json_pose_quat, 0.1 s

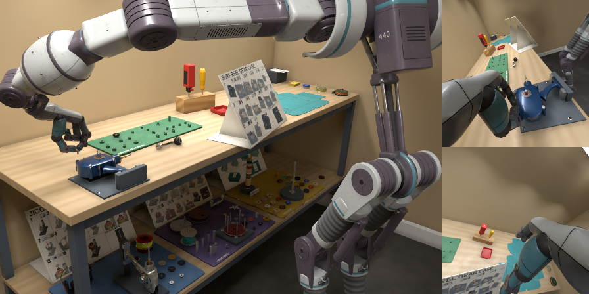R 597 68 567, 0 0 -100, 100 0 0, 119, tips 21 -14 152, 30 130 154, 6 130 155. L 324 859 89, -19 -14 -97, -57 82 -1, 0, tips 25 -46 133, 28 -67 136, 9 -55 80. Base. Camera -923 989 584, 83 -42 -37, -44 -90 3
{"right": {"position": [0.597, 0.068, 0.567], "rotation": [0.001, 0.708, 0.707, 0.001], "gripper": 0.119, "thumb": [0.021, -0.014, 0.152], "index": [0.030, 0.130, 0.154], "middle": [0.006, 0.130, 0.155]}, "left": {"position": [0.324, 0.859, 0.089], "rotation": [0.113, 0.294, -0.948, 0.042], "gripper": 0.000, "thumb": [0.025, -0.046, 0.133], "index": [0.028, -0.067, 0.136], "middle": [0.009, -0.055, 0.080]}, "base": [0.000, 0.000, 0.000]}

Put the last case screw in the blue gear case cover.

{"left": {"position": [0.325, 0.860, 0.083], "rotation": [0.110, 0.294, -0.949, 0.045], "thumb": [0.024, -0.050, 0.132], "index": [0.028, -0.064, 0.134]}}
